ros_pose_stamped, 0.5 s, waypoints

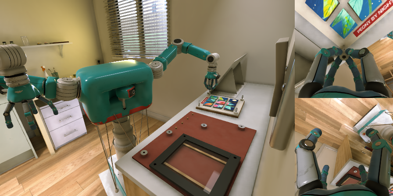R 272 -410 233, 0 0 -100, 0 100 0, 120, tips 0 -67 123, 66 0 123, 0 66 123, -66 0 123. L 249 630 79, 0 0 -100, 32 -95 0, 14, tips 0 14 122, 14 0 122, 0 -13 122, -14 0 122. Base. Camera 889 -309 472, -79 48 -38, 54 83 -8
right_pose: {position: {x: 0.2721, y: -0.4098, z: 0.2328}, orientation: {x: 0.000, y: -1.000, z: -0.002, w: 0.001}}
right_gripper: {position: 0.1200}
right_thumb: {thumb_x: 0.0000, thumb_y: -0.0669, thumb_z: 0.1233}
right_index: {index_x: 0.0664, index_y: 0.0000, index_z: 0.1234}
right_middle: {middle_x: 0.0000, middle_y: 0.0665, middle_z: 0.1234}
right_ring: {ring_x: -0.0664, ring_y: 0.0000, ring_z: 0.1234}
left_pose: {position: {x: 0.2488, y: 0.6296, z: 0.0792}, orientation: {x: 0.987, y: 0.160, z: 0.001, w: 0.000}}
left_gripper: {position: 0.0139}
left_thumb: {thumb_x: 0.0000, thumb_y: 0.0139, thumb_z: 0.1224}
left_index: {index_x: 0.0135, index_y: 0.0000, index_z: 0.1216}
left_middle: {middle_x: 0.0000, middle_y: -0.0134, middle_z: 0.1224}
left_ring: {ring_x: -0.0140, ring_y: 0.0000, ring_z: 0.1223}
base: {forward: 0.0000, left: 0.0000, turn_left: 0.000}

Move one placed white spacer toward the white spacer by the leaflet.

right_pose: {position: {x: 0.2721, y: -0.4099, z: 0.2328}, orientation: {x: 0.000, y: -1.000, z: -0.002, w: 0.001}}
right_gripper: {position: 0.1203}
right_thumb: {thumb_x: 0.0000, thumb_y: -0.0671, thumb_z: 0.1230}
right_index: {index_x: 0.0663, index_y: 0.0000, index_z: 0.1235}
right_middle: {middle_x: 0.0000, middle_y: 0.0664, middle_z: 0.1235}
right_ring: {ring_x: -0.0663, ring_y: 0.0000, ring_z: 0.1235}
left_pose: {position: {x: 0.2458, y: 0.6313, z: 0.0656}, orientation: {x: 0.987, y: 0.160, z: 0.001, w: 0.000}}
left_gripper: {position: 0.0000}
left_thumb: {thumb_x: 0.0000, thumb_y: 0.0067, thumb_z: 0.1195}
left_index: {index_x: 0.0055, index_y: 0.0000, index_z: 0.1177}
left_middle: {middle_x: -0.0010, middle_y: -0.0044, middle_z: 0.1184}
left_ring: {ring_x: -0.0040, ring_y: 0.0010, ring_z: 0.1173}
base: {forward: 0.0002, left: 0.0000, turn_left: 0.000}
